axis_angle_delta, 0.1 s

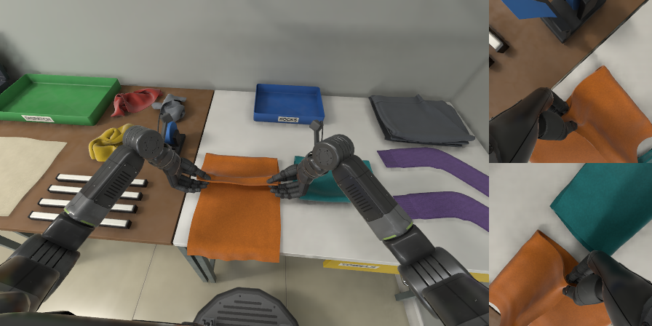R 449 -53 860, 0 86 -50, 16 -50 -85, 0, tips 14 39 125, 22 50 125, 4 47 125, -13 47 121, -28 49 109. L 449 152 860, 0 -86 -51, -16 -50 85, 0, tips 14 -43 124, 21 -53 126, 2 -48 126, -13 -47 122, -28 -49 109. Base. Head 4 52. Camera 70 6 1438, 61 4 -79, 7 -100 0

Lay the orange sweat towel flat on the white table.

right position: -0.2 0.0 -0.3; rotation: -0.13 0.75 -0.65 0.3; gripper: 0.0; thumb: 0.5 3.7 -2.0; index: -0.3 -2.1 -1.0; middle: 0.1 -1.0 -0.5; ring: 0.0 0.0 0.0; little: 0.0 0.0 0.0
left position: -0.2 0.0 -0.4; rotation: -0.58 0.81 -0.01 0.4; thumb: 0.6 -3.5 -2.0; index: -0.2 2.3 -1.1; middle: 0.3 1.1 -0.6; ring: 0.0 -0.1 0.0; little: 0.0 0.0 0.0
